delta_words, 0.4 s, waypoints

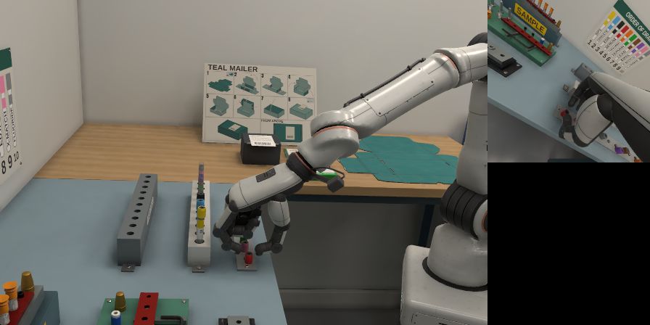R 37 491 850, -7 100 0, -99 -7 -7, 11, tips 24 44 154, 25 90 157, 9 62 105, -14 57 94, -30 55 85. Camera 514, 2 33 94, 100 -6 0

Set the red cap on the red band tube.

R down 16 tipaway 0 close 9t500506500i501491500m500500500r500500500l501501500
